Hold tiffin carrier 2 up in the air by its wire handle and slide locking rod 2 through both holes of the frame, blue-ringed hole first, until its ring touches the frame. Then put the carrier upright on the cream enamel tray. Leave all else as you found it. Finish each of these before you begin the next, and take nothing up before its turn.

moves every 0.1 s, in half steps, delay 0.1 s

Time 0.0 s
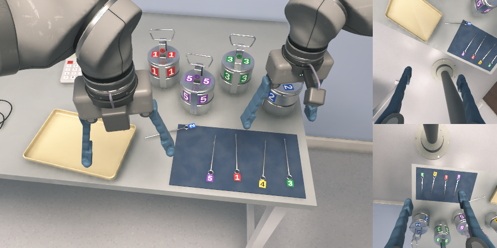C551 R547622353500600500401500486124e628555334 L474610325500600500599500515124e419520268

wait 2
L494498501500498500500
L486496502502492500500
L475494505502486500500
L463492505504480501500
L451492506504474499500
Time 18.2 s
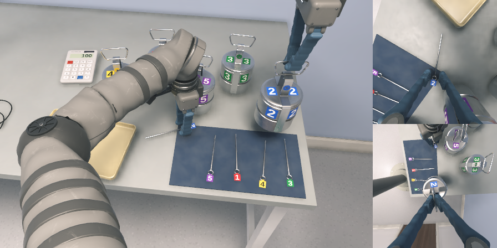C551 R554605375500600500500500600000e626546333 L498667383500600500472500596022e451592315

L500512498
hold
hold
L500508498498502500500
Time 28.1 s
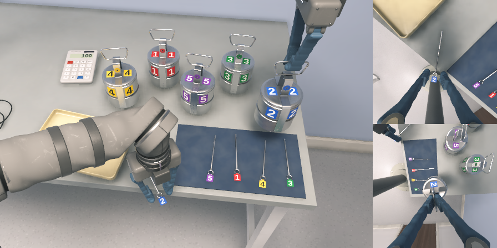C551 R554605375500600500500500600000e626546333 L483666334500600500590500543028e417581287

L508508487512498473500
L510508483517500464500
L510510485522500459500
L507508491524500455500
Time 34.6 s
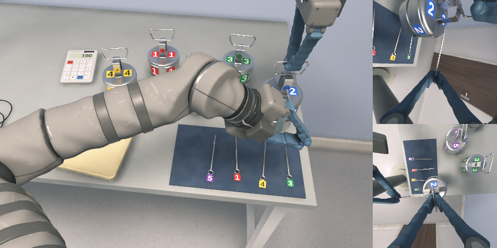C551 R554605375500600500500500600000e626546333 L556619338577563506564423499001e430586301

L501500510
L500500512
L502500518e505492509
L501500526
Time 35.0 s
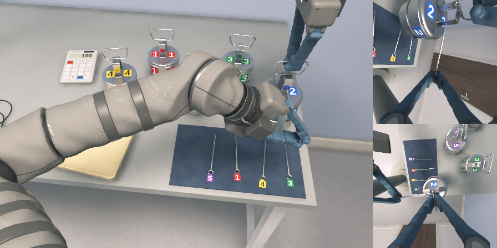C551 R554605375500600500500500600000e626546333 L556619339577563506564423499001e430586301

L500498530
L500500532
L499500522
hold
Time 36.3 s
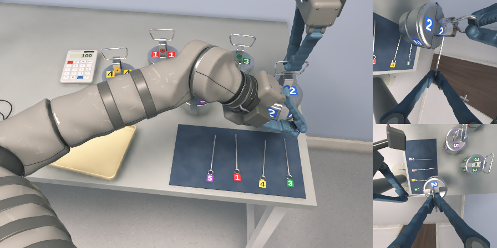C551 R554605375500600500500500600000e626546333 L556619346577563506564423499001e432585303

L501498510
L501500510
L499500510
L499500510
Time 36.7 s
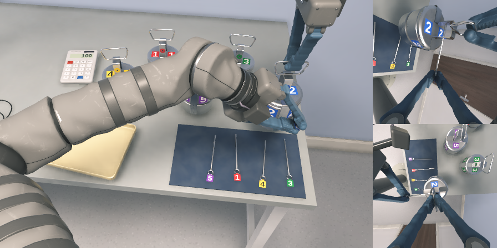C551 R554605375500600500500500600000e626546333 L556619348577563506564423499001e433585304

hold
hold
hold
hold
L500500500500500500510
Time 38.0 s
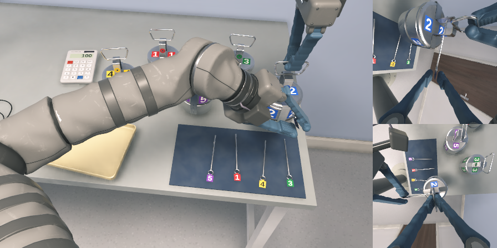C551 R554605375500600500500500600000e626546333 L556619345577564504564423500013e433585304

hold
L502500484
L501500494500502500500
L500500498500502500487
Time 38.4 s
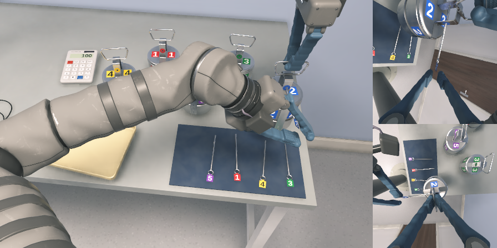C551 R554605375500600500500500600000e626546333 L556619340577564500564423501013e432585303

hold
L500500500
hold
hold
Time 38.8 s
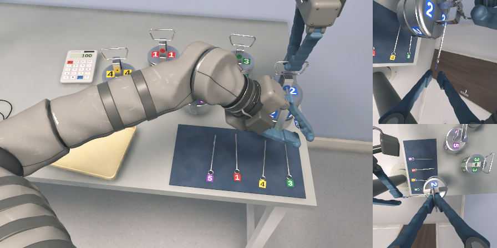C551 R554605375500600500500500600000e626546333 L556619340577564500564423500011e432585303

hold
L500500502
L499500508
L500500514
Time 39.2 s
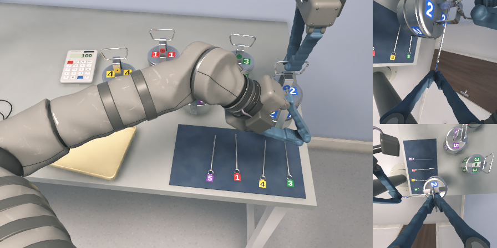C551 R554605375500600500500500600000e626546333 L556619340577564500564423500000e432585303

L501502520
L501502524
L500502528
L498502528
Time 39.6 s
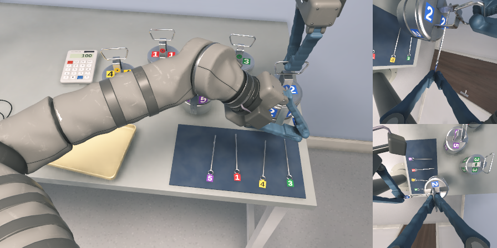C551 R554605375500600500500500600000e626546333 L557619342577564499564423500000e433585304

L500502528
L501500524
hold
hold
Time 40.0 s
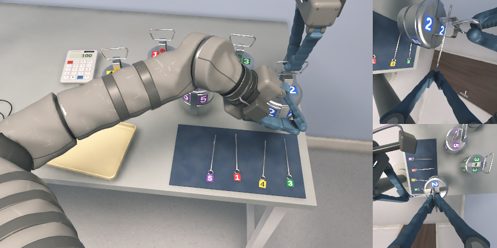C551 R554605375500600500500500600000e626546333 L556619347577564499564423500000e434585305

hold
hold
L499500510
L499500520
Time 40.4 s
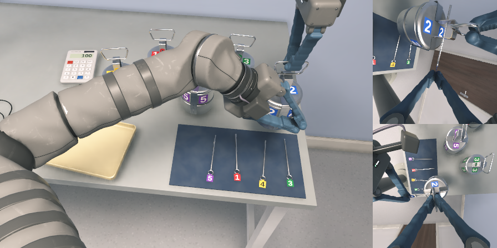C551 R554605375500600500500500600000e626546333 L557619348577564500564423500000e435585306

L499500534
L500498542
L500498548
L502498547
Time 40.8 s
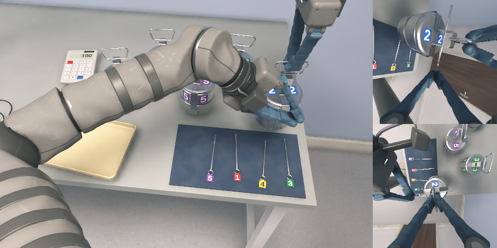C551 R554605375500600500500500600000e626546333 L556619352577564500564423500000e436585307

L501500540
L500500532
L501500524
L500500518
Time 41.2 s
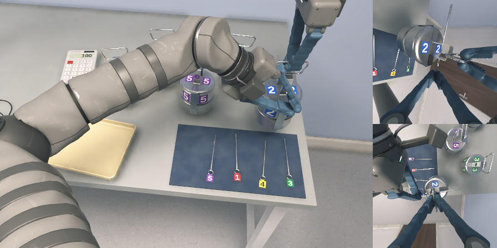C551 R554605375500600500500500600000e626546333 L556619359577564499564423500000e439585310

L500500512
L499500506
hold
hold
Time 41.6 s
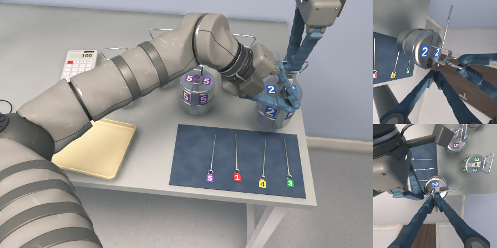C551 R554605375500600500500500600000e626546333 L556619361577564500564423500000e440584310

L501500496500498500510
L497500492500498500507
R496498499500502500500 L490500481
R488498498498506502500 L482500471500498502500
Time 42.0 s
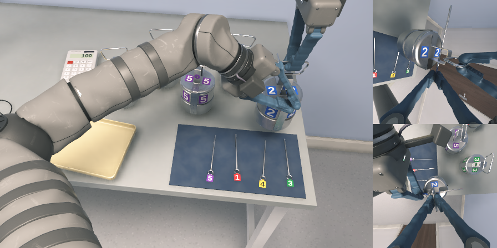C551 R554605375500600500500500600000e626546333 L556619360577564500564423500006e440584310

R474500497496512503500 L467500457500496502500
R458502494491520505500 L453498445499494504500
R439504492487530506500 L432498432499490504500
R420504491483540508500 L418498422499488506500
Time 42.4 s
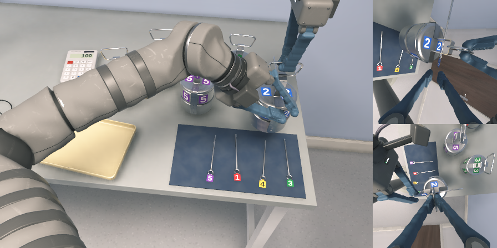C551 R550605374498600497507503600000e624546334 L551619354576565502565424502013e435584306

R401506489480550511500 L400498418499486506500
R385508487476558513500 L388496420499484508537
R371510485476562515500 L377496427497484508500
R365510486474566515500 L370496434497484510500
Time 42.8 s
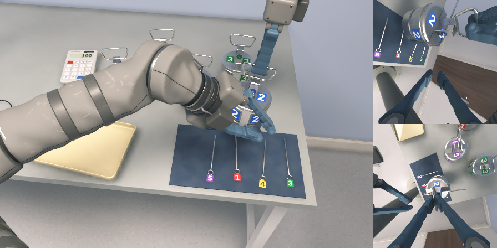C551 R535607373491599487533515593000e612550335 L536618342573568509567426507013e421581292

R363510486474568517500 L364496445497482510500
R363510486474568517500 L359496455497482510500
R363510486475568519500 L356496462495480509500
R360510487479568521500e433556487 L353496470495480509500
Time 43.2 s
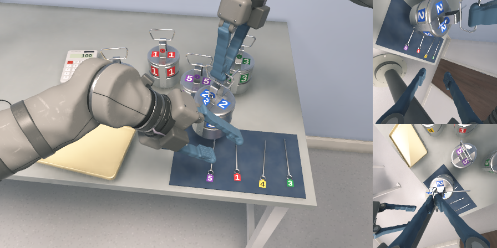C551 R514608371477595479561531573000e596556334 L514618333569571515570430515050e408576271

R360508489483568524500 L352496472494480511500
R362508490486568528500 L350496474496480512500
R362508492490568531500 L350494474496480512500
R360506491492568533500 L350494474497480510500
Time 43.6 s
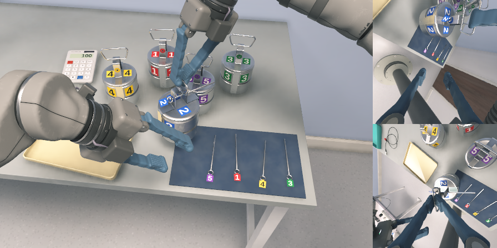C551 R492610369458589481578546543000e586565332 L491617329563575521571434525050e402569250

R360504493495568534500 L350494476497480510500
R360504493497568534500 L350496476495480509500e505468400
R364504494497568534500 L358496475495480509500
R368506494497566534500 L370496477497482510500
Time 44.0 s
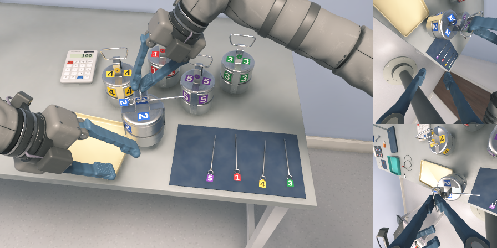C551 R471612368441580497580559512000e582575330 L468616325556578526571438534050e401562232

R376508493498560532500 L390496479497484508500
R388514495500552528500e444538466 L407496484497488508500
R406518497501542522500e450520469 L431498489497490506500
R423520500502532516500e455506474 L450498493
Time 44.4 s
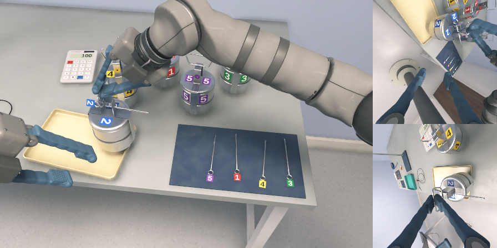C551 R452615367431571516569571486000e573584325 L451615322551581529570441540050e403559221

R445520501502522512500e466500481 L470500496
R462520501503514508500e476496487 L484500498500498502500
R477518503501508504500e485496492
R488514502e491494495
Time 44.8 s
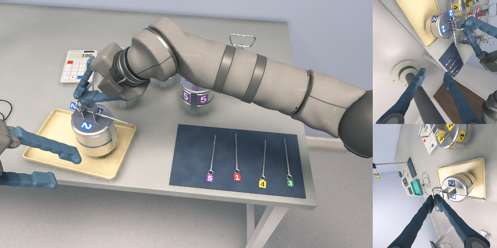C551 R443618367429566525562575478000e567584321 L446615321549582530570442542050e403558219

Re494494497
hold
hold
hold
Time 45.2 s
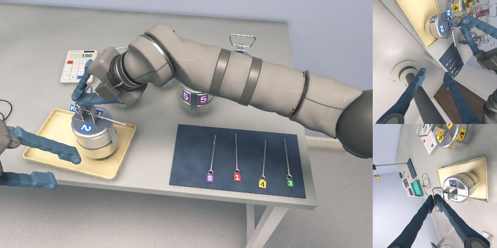C551 R442620367429566526562575478000e566584321 L445615321549582530570443542050e403558219

R500504500
R500512500
R500520500
R500524500
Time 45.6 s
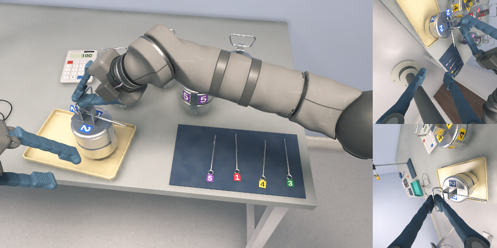C551 R442621367429566526562575478000e566584320 L446615321549582530570443542050e403558219

R500520500
R500516500
R500512500
R502510500
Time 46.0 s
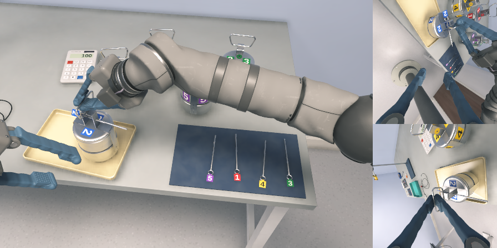C551 R441624367429566526562575478000e565586320 L446615321549582530570443542050e403558219

hold
hold
R500504500
hold
hold
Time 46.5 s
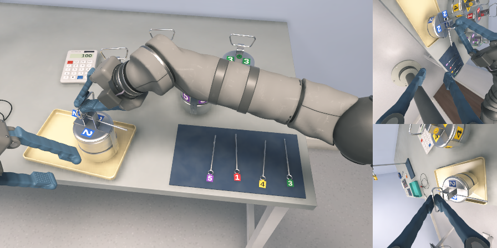C551 R442625367429566526562576478000e565586320 L446615321549582530570443542050e403558219

hold
R500502500500500500530
hold
hold
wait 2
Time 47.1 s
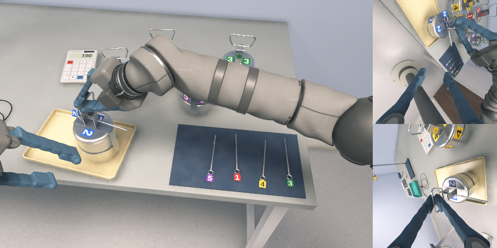C551 R441625367429566526562575478007e565587319 L446615321549582530570443542050e403558219

hold
R502498498
R506494497
R515486494
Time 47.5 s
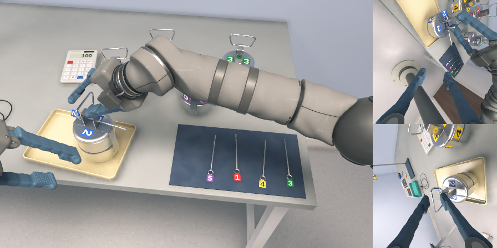C551 R441625367429566526562575478030e565587320 L446615321549582530570443542050e403558219

R527472492e539488525
R538458487500500500510
R547440484
R553426481
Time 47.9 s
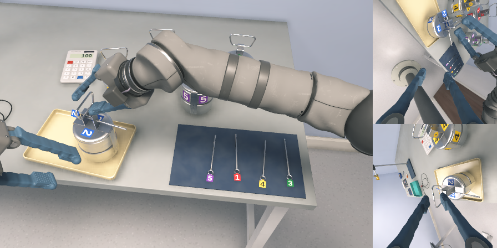C551 R446621366429565526561576478030e570585323 L446615321549582530570442542050e403558219

R553414481
R553412481
R545422484
R536438487
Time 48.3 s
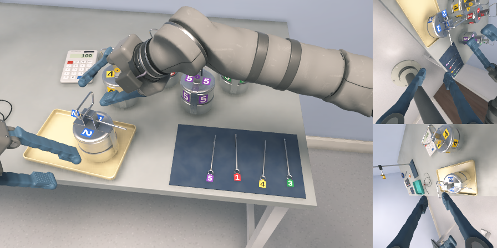C551 R454608363429565526561576478040e580580328 L446615321549582530570442542050e403558219

R521462491
hold
hold
hold
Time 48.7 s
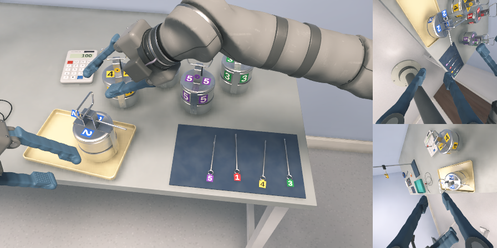C551 R457602361429566526562576478040e584576331 L446615321549582530570442542050e403558219

hold
hold
hold
hold
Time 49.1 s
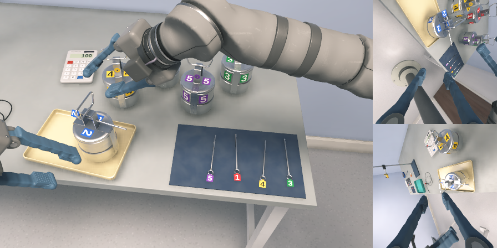C551 R457602361429566526562575478040e584576331 L446615321549582530570443542050e403558219

hold
hold
hold
hold
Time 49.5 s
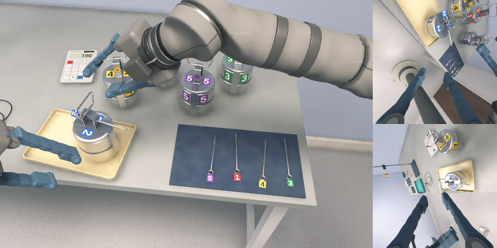C551 R457602361429566526562575478040e584576331 L446615321549582530570443542050e403558219

done
